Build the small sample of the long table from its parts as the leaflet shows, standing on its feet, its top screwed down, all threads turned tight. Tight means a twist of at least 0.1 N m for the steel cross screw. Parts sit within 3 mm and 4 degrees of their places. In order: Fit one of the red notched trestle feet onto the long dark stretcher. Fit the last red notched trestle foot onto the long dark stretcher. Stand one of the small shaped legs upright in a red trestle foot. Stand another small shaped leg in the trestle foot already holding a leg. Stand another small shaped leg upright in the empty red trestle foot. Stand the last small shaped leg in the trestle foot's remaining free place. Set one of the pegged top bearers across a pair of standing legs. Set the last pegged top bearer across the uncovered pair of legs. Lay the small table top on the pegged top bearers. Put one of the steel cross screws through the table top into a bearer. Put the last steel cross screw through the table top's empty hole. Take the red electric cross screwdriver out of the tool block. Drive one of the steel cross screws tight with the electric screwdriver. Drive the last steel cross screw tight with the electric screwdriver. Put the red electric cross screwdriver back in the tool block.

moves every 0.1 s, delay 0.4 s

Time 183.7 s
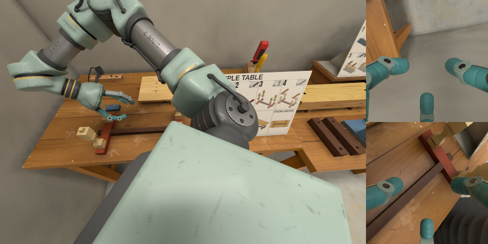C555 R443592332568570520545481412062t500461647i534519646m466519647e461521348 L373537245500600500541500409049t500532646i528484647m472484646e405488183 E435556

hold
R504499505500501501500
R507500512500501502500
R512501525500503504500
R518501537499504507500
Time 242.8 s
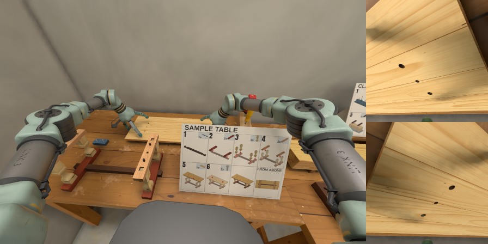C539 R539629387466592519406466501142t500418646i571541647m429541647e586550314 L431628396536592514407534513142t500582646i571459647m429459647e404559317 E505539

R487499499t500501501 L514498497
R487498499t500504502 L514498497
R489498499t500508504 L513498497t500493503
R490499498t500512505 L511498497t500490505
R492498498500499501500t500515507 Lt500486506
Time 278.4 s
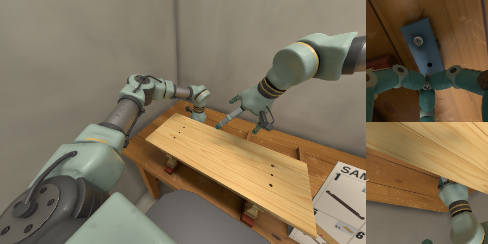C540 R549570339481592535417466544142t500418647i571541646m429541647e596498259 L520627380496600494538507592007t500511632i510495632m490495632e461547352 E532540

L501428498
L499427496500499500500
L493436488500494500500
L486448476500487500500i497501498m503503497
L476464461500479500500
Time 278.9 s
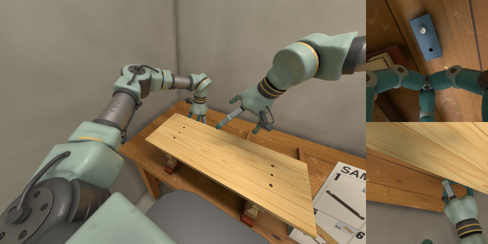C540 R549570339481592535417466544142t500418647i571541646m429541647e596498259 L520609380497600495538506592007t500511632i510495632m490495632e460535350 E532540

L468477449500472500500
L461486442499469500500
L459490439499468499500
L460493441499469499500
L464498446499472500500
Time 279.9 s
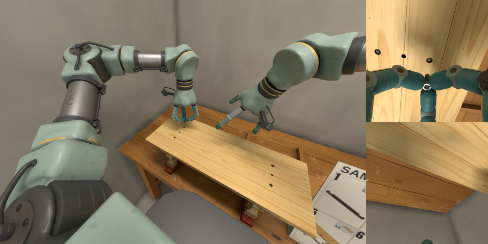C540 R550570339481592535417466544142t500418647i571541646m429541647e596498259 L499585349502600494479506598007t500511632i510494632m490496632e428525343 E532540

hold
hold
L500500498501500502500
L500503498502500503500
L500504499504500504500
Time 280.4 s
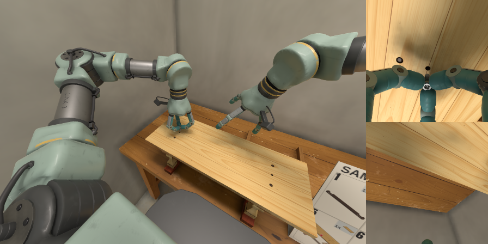C540 R550570339481592535417466545142t500418647i571541646m429541647e596498259 L497589346502600493476507597007t500511632i510494632m490495632e426527343 E532540

L500505499504500504500
hold
L500501498502500502500
hold
hold
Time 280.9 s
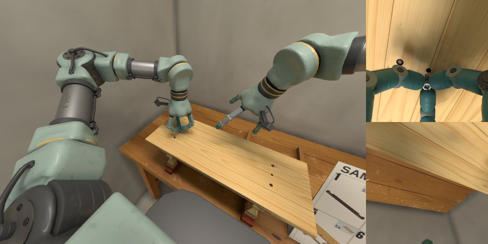C540 R550570339481592535417466544142t500418647i571541646m429541647e596498259 L497590346499600496475504597007t500511632i510494632m490495632e428527344 E532540

hold
hold
L501499499
L501500499
hold
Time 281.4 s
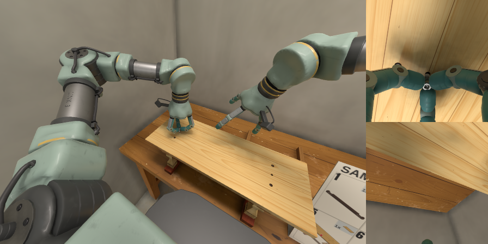C540 R550570339481592535417466544142t500418647i571541646m429541647e596498259 L497591347496600498475501597007t500511632i510494632m490495632e429526344 E532540

L500501499
L500501498
L500502498i498503498m504501498
L500502498
hold
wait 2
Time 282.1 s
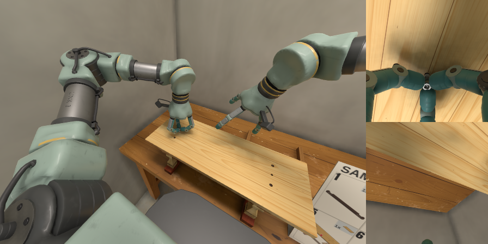C540 R550570339481592535417466544142t500418647i571541646m429541647e596498259 L497592347496600498475501597007t500511632i510495632m490495632e429527344 E532540

hold
L501500498
L501502498t500497498i496501498m503501498
L501503499
L500503499t500498499i497501499m502501499
L500502499t500499500i499501500m501501500
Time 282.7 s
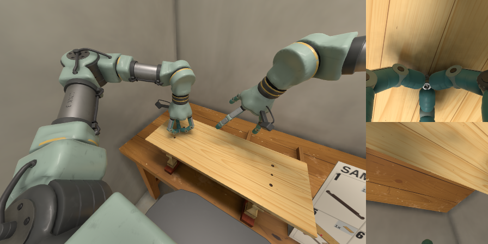C540 R550570339481592535417466544142t500418647i571541646m429541647e596498259 L497593347496600498475501597007t500511632i511495632m491495632e429527344 E532540

Lt500501500i501500500m499500500
Lt500503500i502500499m498499499
Lt500504500i503499499m497498499
Lt500505500i504498500m496498500
Lt500505500i505497500m495497500
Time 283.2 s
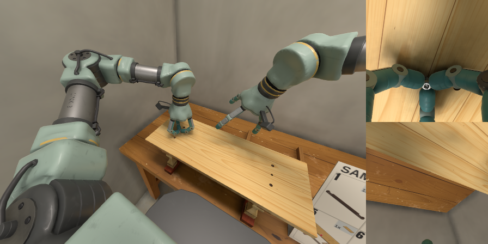C540 R550570339481592535417466544142t500418647i571541646m429541647e596498259 L497595347496600498475501597009t500512632i512494633m490495632e429528344 E532540

Lt500504500i503497501m496497501
hold
hold
Li501499500
hold
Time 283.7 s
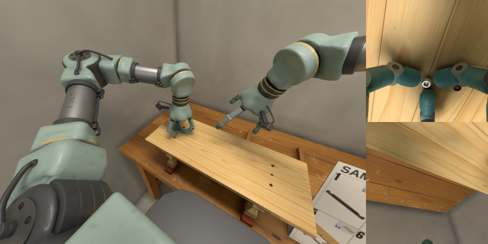C540 R550570339481592535417466544142t500418647i571541646m429541647e596498259 L497595347496600498475501597022t500519632i517491632m484491632e429528344 E532540

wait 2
L500494498m499500500
L500488498
L501477498
L501470498
L501470498
L500476498
L500485498
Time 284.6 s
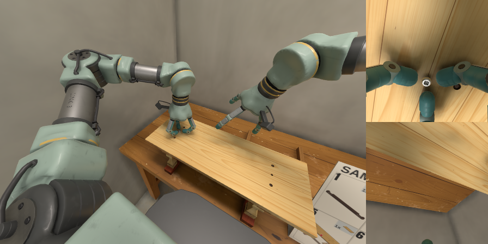C540 R550570339481592535417466544142t500418647i571541646m429541647e596498259 L497592347496600498475501597024t500520632i518490632m483490632e429527344 E532540

L500492499
hold
hold
hold
R502485496
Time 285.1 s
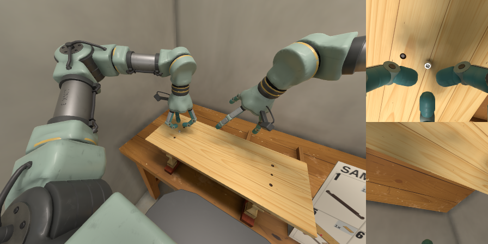C540 R550570339481592535417466544142t500418647i571541646m429541647e596498259 L497583347496600498475501597024t500520632i518490632m483490632e429522343 E532540

R506473493
R522468484
R539472475
R554479467
R561483463
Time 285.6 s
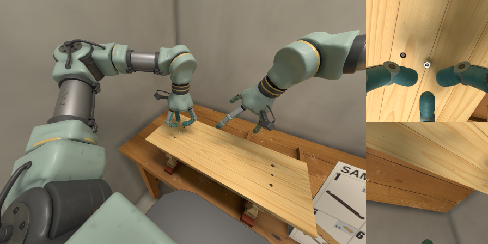C540 R551565338481592535417466544142t500418647i571541646m429541647e596497258 L497583347496600498475501597024t500520632i518490632m483490632e429522342 E532540

R564486461
R564488461
R563489462
R563492461
R564494461
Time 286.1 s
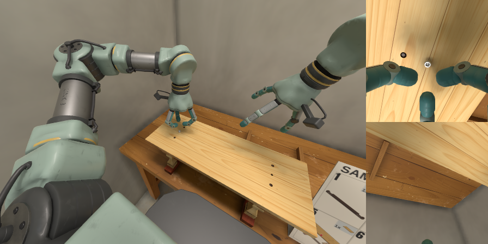C540 R572557326481592535417466544142t500418647i571541646m429541647e609495242 L497583347496600498475501597024t500520632i518490632m483490632e429522343 E532540

R564496461
R564497461
R561497463e517514462
R548497470e511510472
R532498480
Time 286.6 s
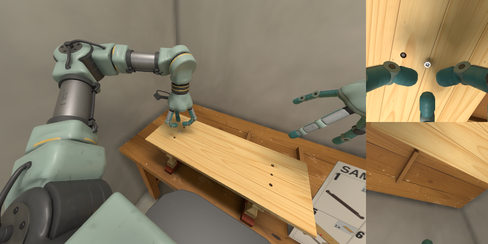C540 R598555311481592535417465544142t500418647i571541646m429541647e621500222 L497583347496600498475501597024t500520632i518490632m483490632e429522343 E532540

R516499489
hold
hold
hold
hold
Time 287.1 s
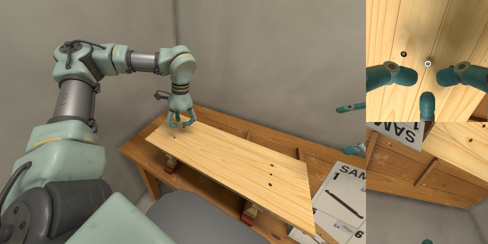C540 R614555302481592535417465544142t500418647i571541646m429541647e626505210 L497583347496600498475501597024t500520632i518490632m483490632e428522343 E532540

hold
hold
hold
R498498500
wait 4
L504499502500501500500
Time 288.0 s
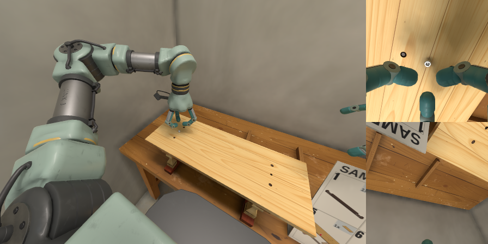C540 R614554301481592535417466544142t500418647i571541646m429541647e626505210 L497583347496600498475501597024t500520632i518490632m483490632e429522343 E532540

L511498507500502500500
R500499499 L523497516500504500500
L535497525499506500500
L547496533499509499500
L554496539499510499500
L557495541500511499500
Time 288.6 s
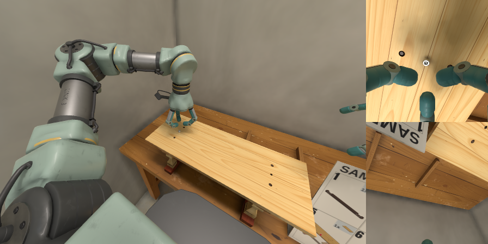C540 R614554302481592535417466544142t500418647i571541646m429541647e626505210 L500583349496600498477501597024t500520632i518490632m483490632e432522344 E532540

L557496541500510499500
L555496539500510499500
L552496537500510499500
L549497536500510499500
L544500534500510499500
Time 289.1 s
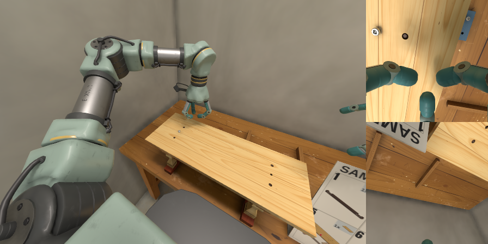C540 R614554302481592535417466545142t500418647i571541646m429541647e626505210 L520582364496600496490503599024t500520632i518490632m483490632e454520347 E532540

L532508530500510499500
L516518524500510499500
L494533517500510499500
L475545511500511499500
L461554507500512499500
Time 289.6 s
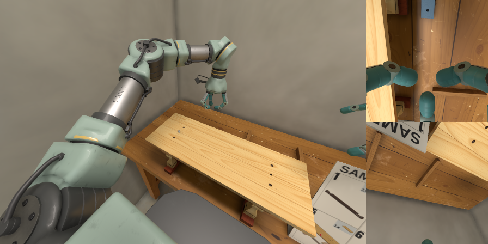C540 R614554301481592535417466544142t500418647i571541646m429541647e625505210 L540582379496600495504505600024t500520632i518490632m483490632e481524344 E532540

L455558504499512499500
L453560502499512499500
L453560502499512499500
L453561502499512499500
L455558502499511499500
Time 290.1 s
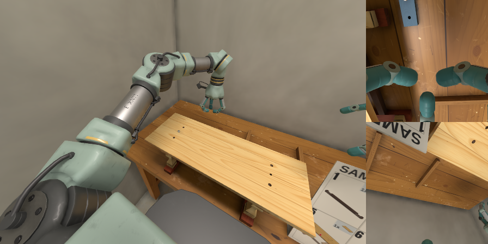C540 R614554301481592535417466544142t500418647i571541646m429541647e626505210 L532600384496600495520505598024t500520632i518490632m483490632e475534349 E532540

L463547501499509499500
L474532500500506500500
L486516499500503500500
L494506499
hold
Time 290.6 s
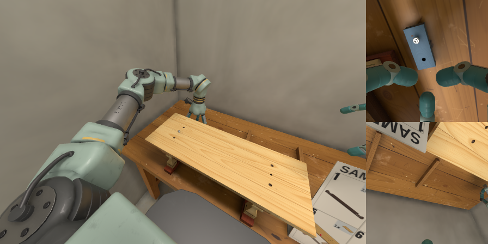C540 R614554301481592535417466544142t500418647i571541646m429541647e626505210 L514624385496600494535507594024t500520632i518490632m483490632e458546352 E532540

hold
hold
hold
hold
L499503499
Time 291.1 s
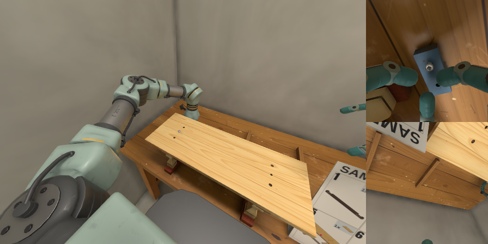C540 R614554301481592535417466544142t500418647i571541646m429541647e626505210 L511628386496600494537507593024t500520632i518490632m483490632e456548352 E532540

L499507499
L499513499
L499516500
L499517500
L499515499
L499511499
L499507499
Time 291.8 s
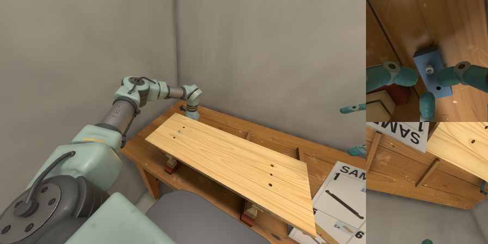C540 R614554301481592535417466544142t500418647i571541646m429541647e626505210 L511632386496600494537507593024t500520632i518490632m483490632e456551353 E532540

hold
hold
hold
Lt500496500i496502500m504502500
Lt500495500
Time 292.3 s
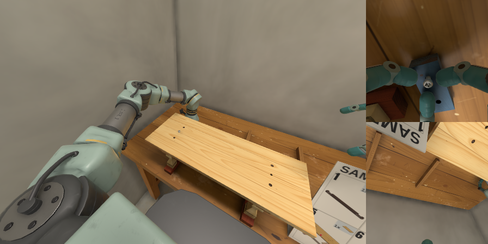C540 R614554301481592535417466544142t500418647i571541646m429541647e626505210 L511637386496600494537507593024t500520632i518490632m483490632e457554353 E532540

Li496502500m504502500
Lt500496500i496502500m504502500
Lt500496500i496502500m504502500
Lt500496500i496502500m504502500
Lt500496500i496502500m504502500
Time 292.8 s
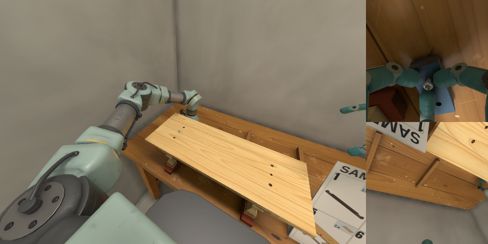C540 R614554301481592535417466544142t500418647i571541646m429541647e626505210 L511637386496600494537507593015t500515632i514492633m486492633e457554353 E532540

Lt500501500i499500499m501501499
Lt500499498i497502497m504502497
Lt500498498i496503496m505503496
Lt500496498
L500498499i496502498
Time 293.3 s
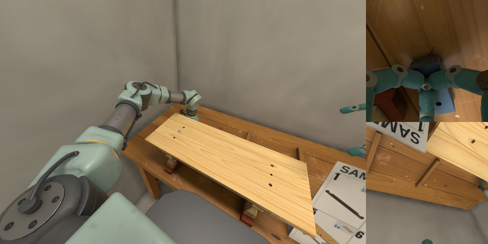C540 R614554301481592535417466544142t500418647i571541646m429541647e626505210 L511637386496600494537507593009t500512633i511494633m489494633e457554353 E532540

L500496499
L499493499
L499490499
L499485499
L499481499
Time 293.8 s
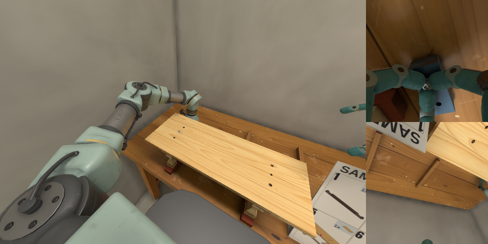C540 R614554301481592535417466544142t500418647i571541646m429541647e626505210 L511637386496600494537507593007t500511632i510495632m490495632e457554353 E532540

L499479499
L499480498
L499486498
hold
hold
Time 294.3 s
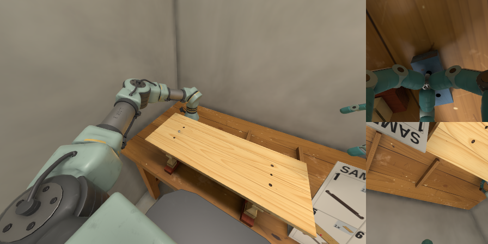C540 R614554301481592535417466544142t500418647i571541646m429541647e626505210 L511631386496600494537507593007t500511632i510494632m490495632e456550353 E532540

hold
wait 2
L500493499
L500485499
L500470499
L499455499
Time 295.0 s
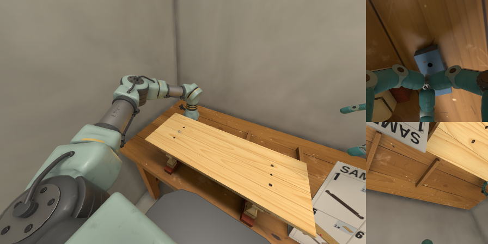C540 R614554301481592535417466544142t500418647i571541646m429541647e626505210 L511628386496600494537507593007t500511632i510494632m490495632e456548352 E532540

L499440499
L499431498
L501428495
L505431491499501500500
L512442482498503499500
